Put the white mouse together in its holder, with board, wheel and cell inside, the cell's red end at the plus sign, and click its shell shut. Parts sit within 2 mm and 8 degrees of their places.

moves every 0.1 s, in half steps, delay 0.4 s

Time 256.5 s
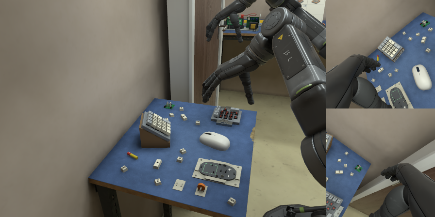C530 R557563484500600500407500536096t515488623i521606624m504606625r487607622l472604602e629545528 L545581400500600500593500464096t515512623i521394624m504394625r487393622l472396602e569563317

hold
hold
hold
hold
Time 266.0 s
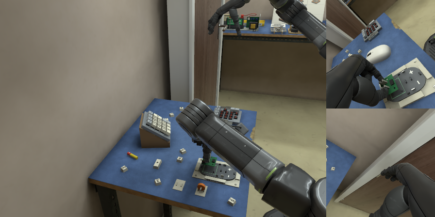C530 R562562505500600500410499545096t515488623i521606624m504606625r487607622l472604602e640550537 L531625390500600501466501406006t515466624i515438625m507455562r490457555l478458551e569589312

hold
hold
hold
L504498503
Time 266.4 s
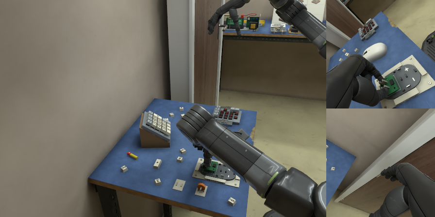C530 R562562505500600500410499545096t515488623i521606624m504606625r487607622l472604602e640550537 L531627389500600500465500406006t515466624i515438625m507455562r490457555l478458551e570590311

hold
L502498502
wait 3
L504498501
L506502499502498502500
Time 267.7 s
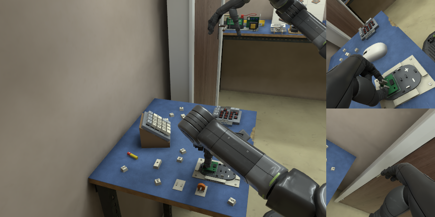C530 R562562505500600500410499545096t515488623i521606624m504606625r487607622l472604602e640550537 L531628389499600501467500406006t515466624i515438625m507455562r490457555l478458551e570590310

hold
hold
hold
Lt501496499i501503499
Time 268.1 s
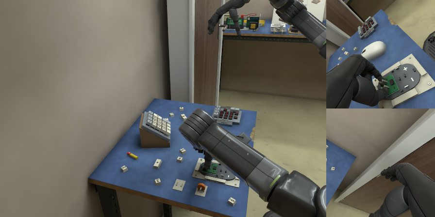C530 R562562505500600500410499545096t515488623i521606624m504606625r487607622l472604602e640550537 L531630389499600501467500406006t515466624i515438625m507455562r490457555l478458551e571590310

L502496500t501500500i500501500
L502494500t500501500i500499500
L502490498t500502500i500499500
L501472496t500502500i500498500
L499454492500496500500t500503500i500497500
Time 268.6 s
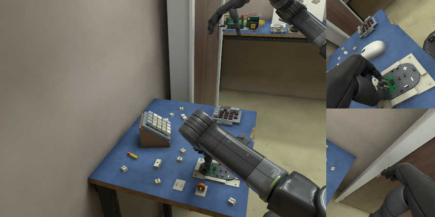C530 R562562505500600500410499545096t515488623i521606624m504606625r487607622l472604602e640550537 L531630389499600501467500406006t515467624i516437625m507455562r490457555l478458551e571591310

L496456487500482500500t500507500i500494500m500501504r500500503l500501503
L495472481500464500500i500496500m500502507r500501504
L491486478500450500500m500501508r500502507l501502506
L490492476500442500500t500502500m500500506r500501504l501501504e541484460
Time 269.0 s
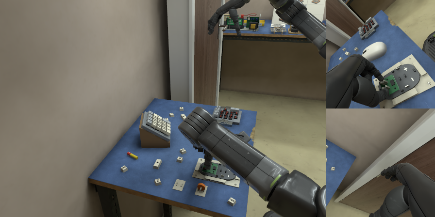C530 R562562505500600500410499545096t515488623i521606624m504606625r487607622l472604602e640550537 L531627389499600501467500406009t515469624i515435625m507455562r490457555l478458551e571590310

L492496476500438500500m500500505l500500503
L492498476500436500500m500500502r500500502l500500502
L493498479500436500500m499500502
L493498479500438500500r500500502
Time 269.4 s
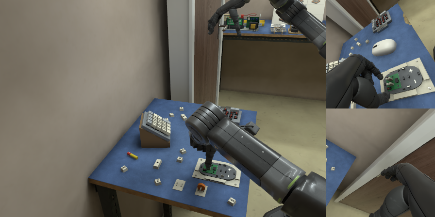C530 R562562505500600500410499545096t515488623i521606624m504606625r487607622l472604602e640550537 L529622385499600500493500400017t515475624i515431625m507457570r490459561l478460555e575588306

L493496479500440500500r500500502l501500501
L491496478500440500500
L491498478502440500500
L493498479502440500500r500501501l500501501
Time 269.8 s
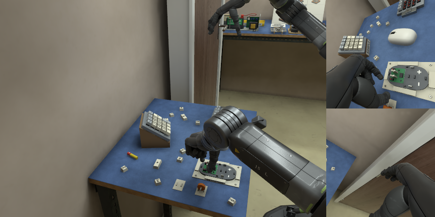C530 R562562505500600500410499545096t515488623i521606624m504606625r487607622l472604602e640550537 L527622380499600500537500407017t515476624i515431625m506457573r490459564l478460558e583585299

L494498477500440498500
L492498476500442498500
L491504478500452500500
L495508483500466500500
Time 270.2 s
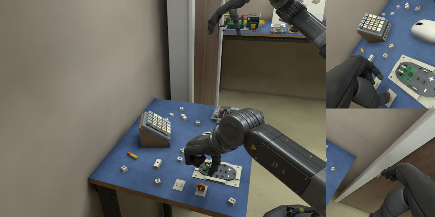C530 R562562505500600500410499545096t515488623i521606624m504606625r487607622l472604602e640550537 L525622375499600500572501430018t515476624i516431625m506457574r490459565l479460559e587585295

L498506489500482500500
hold
hold
hold
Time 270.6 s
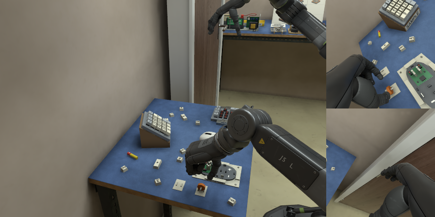C530 R562562505500600500410499545096t515488623i521606624m504606625r487607622l472604602e640550537 L523623371500600500592500461018t515476624i516431625m506457574r490460566l478461560e588585295

L504518501
L504538501
L504544501
L502534500
L502520500
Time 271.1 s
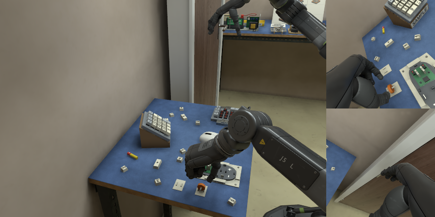C530 R562562505500600500410499545096t515488623i521606624m504606625r487607622l472604602e640550537 L523624370500600501594500465018t515476624i516431625m506457574r490460566l478461560e588585295

hold
hold
hold
Lt500496500i500504500
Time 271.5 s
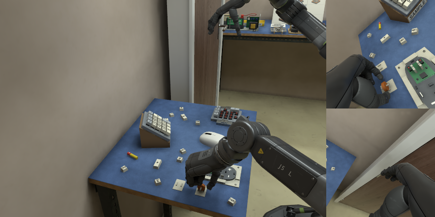C530 R562562505500600500410499545096t515488623i521606624m504606625r487607622l472604602e640550537 L523632370500600501594500465018t515476624i516431625m506457574r490460566l478461560e589586294

hold
Lt500496500i500504500
Lt500496500i500504500
Lt500496500i500504500
Lt500501500i500505500
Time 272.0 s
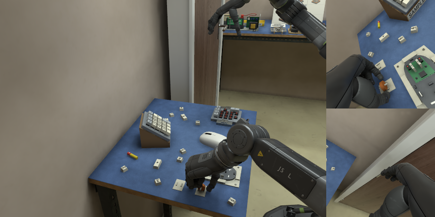C530 R562562505500600500410499545096t515488623i521606624m504606625r487607622l472604602e640550537 L523633370500600501594500465015t515474624i516432625m506457574r490460566l478461560e589586294

Lt500499500i500502500
Lt500494498i500505498m500500499r500499499l501499499
Lt501490497i501507497m501500497r500500497l501500497
Ll501499497
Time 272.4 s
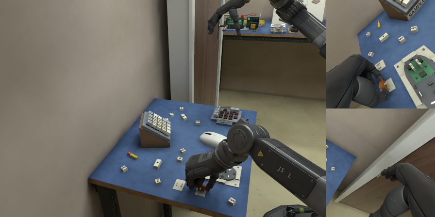C530 R562562505500600500410499545096t515488623i521606624m504606625r487607622l472604602e640550537 L523633370500600501594500465010t515471624i516436626m506457574r490460566l478461560e589586294

Lt501491498i501508498m500500497r500500497
Lm500500497r500500497l501500497
Lm500500497l500500498
Lm500500497r500500497l500500498
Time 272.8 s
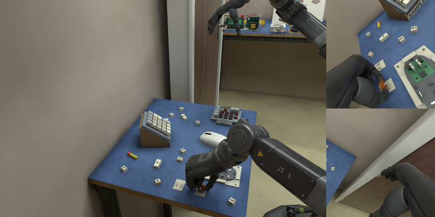C530 R562562505500600500410499545096t515488623i521606624m504606625r487607622l472604602e640550537 L523633370500600501594500465008t515470624i516437625m506456572r490460564l479461558e589586294

Lm500500497r500499497l500500498
L502492500
L503474505t500492498m500500497r500499497l500499498
L508452511
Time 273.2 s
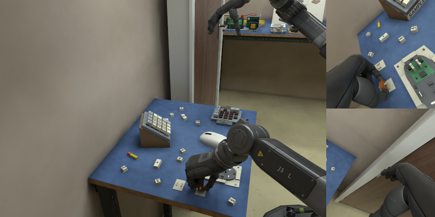C530 R562562505500600500410499545096t515488623i521606624m504606625r487607622l472604602e640550537 L523633370500600501594500465008t515469624i515437625m507456569r490460561l479460555e589586294

L518448539
L528460563m500499498r500499499l500499499e457494529
L534478577e449496536
L531492570498498500500e451496537
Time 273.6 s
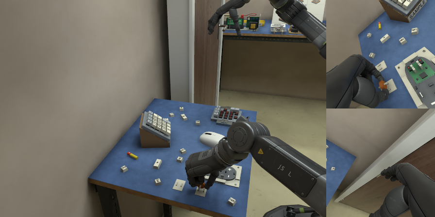C530 R562562505500600500410499545096t515488623i521606624m504606625r487607622l472604602e640550537 L523630370500600501594500465008t515469624i515437625m507456565r490459558l478460553e589586294

L525504555t501492498r499498499e460502532
L520508540
L511504522
hold
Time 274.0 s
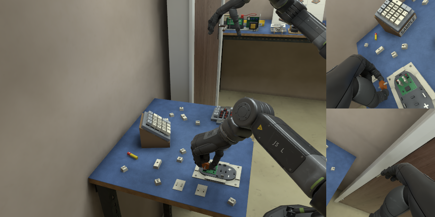C530 R562562505500600500410499545096t515488623i521606624m504606625r487607622l472604602e640550537 L528623382500600500594500465008t515469624i515437625m507455563r490458556l478459551e582585299

L502498500
hold
hold
L504500501
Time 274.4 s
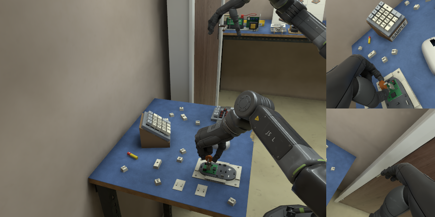C530 R562562505500600500410499545096t515488623i521606624m504606625r487607622l472604602e640550537 L531624389500600500594500466009t515469624i515437625m507455563r489457556l478459551e575586305

L506504501502498500500
L506508499
L504510499500498500500
L502510500
L502510500
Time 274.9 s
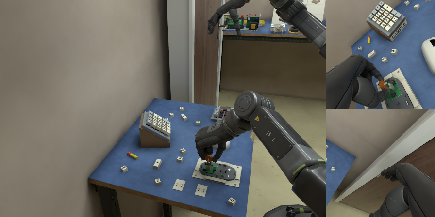C530 R562562505500600500410499545096t515488623i521606624m504606625r487607622l472604602e640550537 L531625389500600500594500466009t515469624i515437625m507455563r489457556l478459551e575586305

L502510500
L502508500
L502506500
L502504500
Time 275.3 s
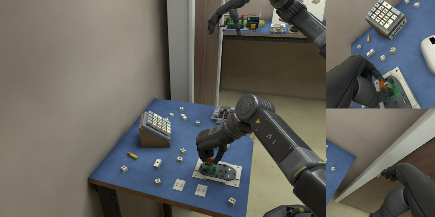C530 R562562505500600500410499545096t515488623i521606624m504606625r487607622l472604602e640550537 L532627389500600500594500467009t515469624i515437625m507455563r489457556l478459551e576586304

L502502500
hold
hold
L502496500t501494499i501507498
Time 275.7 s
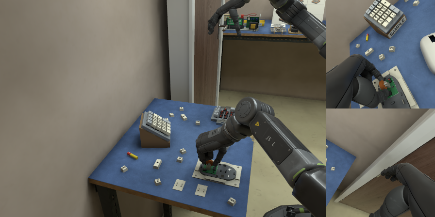C530 R562562505500600500410499545096t515488623i521606624m504606625r487607622l472604602e640550537 L532629389500600500594500467009t515469624i515437625m507455563r489457556l478459551e576587304

L502494500t500497499i500503499
L502492500t500501500i500499500
L502488500
L500468500t500502500i500498500
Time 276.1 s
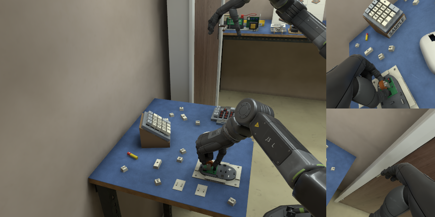C530 R562562505500600500410499545096t515488623i521606624m504606625r487607622l472604602e640550537 L532630389501600500594500467009t515469624i515437625m507455563r489457556l478459551e576587304

L491446503502498500500i500498500
L462446510506482499500
L432464519511466498500t500501500m500501504r500501502l501501502
L409484526517450497500i500499500m500501506r500502506l500501503
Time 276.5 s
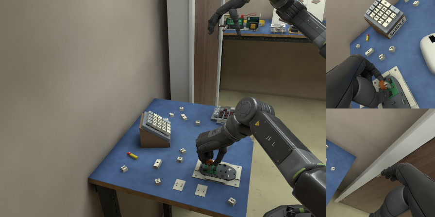C530 R562562505500600500410499545096t515488623i521606624m504606625r487607622l472604602e640550537 L532628389500600500594500467011t515471624i515435625m507455563r489457556l478459551e576587304

L403492525520440499500m500500506r500501504l501503504e452502557
L405498523522434502500t501501500m500500507r501503504l501501505e456502558
L409498524524432504500r501502504
L413500524523434508500m499501503
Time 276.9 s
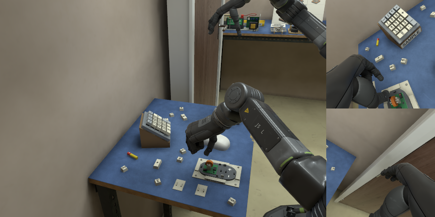C530 R562562505499600500411499545096t515488623i521606624m504606625r487607622l472604602e640550537 L522619392501600506598500482013t515472624i515434625m507456565r490457557l478459552e571585309

L413500524521434509500m499500502r500500502l500500502
L411498524518434513500r500500502
L408500527518436515500e463504589
L413504526516444515500r499499501
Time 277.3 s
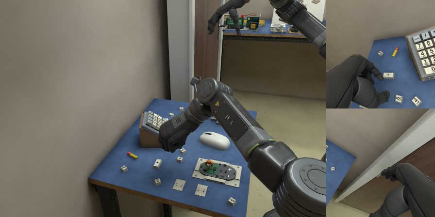C530 R562562505500600500410499545096t515488623i521606624m504606625r487607622l472604602e640550537 L502619397495598521596499527014t515473624i515433625m507456573r491460563l479461558e562586321

L423508524512454512500
L449520516507470509500
L474530508r500500501
L492524499
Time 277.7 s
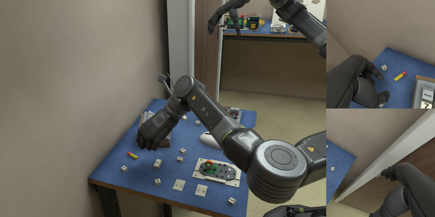C530 R562562505500600500411499545096t515488623i521606624m504606625r487607622l472604602e640550537 L483620403476593527575500566014t515473624i515433625m506457574r491460565l479461559e554588337

hold
L502498498
hold
hold
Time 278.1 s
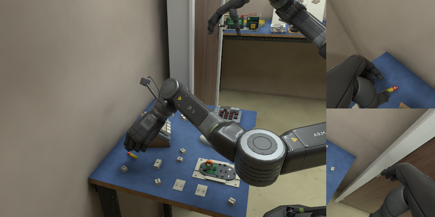C530 R562562505500600500410499545096t515488623i521606624m504606625r487607622l472604602e640550537 L473624406467591526562500578014t515473624i515433625m506457574r490460566l479461559e551590349

L502512500
L502528500500498500500
L502538500
L500536498
L502530498e503508496
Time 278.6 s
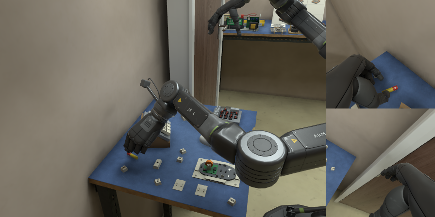C530 R562562505499600500410499545096t515488623i521606624m504606625r487607622l472604602e640550537 L473625406467591526562500578014t515473624i515433625m506457574r490460566l479461559e551591349

L502522498
L502510500
hold
Lt499501501
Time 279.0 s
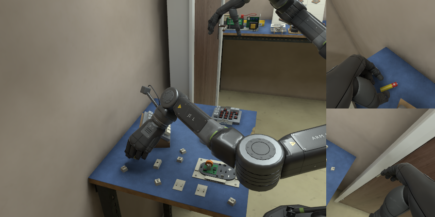C530 R562562505500600500410499545096t515488623i521606624m504606625r487607622l472604602e640550537 L473632406467591526562500579014t515473624i515433625m506457574r490460566l479461559e551594349

hold
hold
Lt500496500i500505500
L502502498t500495500
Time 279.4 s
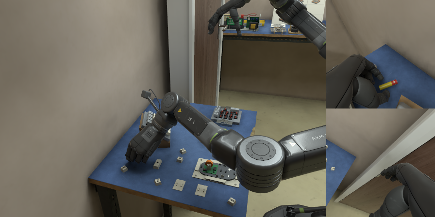C530 R562562505499600500410499545096t515488623i521606624m504606625r487607622l472604602e640550537 L473634406467591526562500579014t516473624i515432625m506457574r490460566l479461559e551595349

Li500505500
Lt499495500i500505500
Lt499494500i500505500
Lt499494500i500505500
Lt499493499i501506500
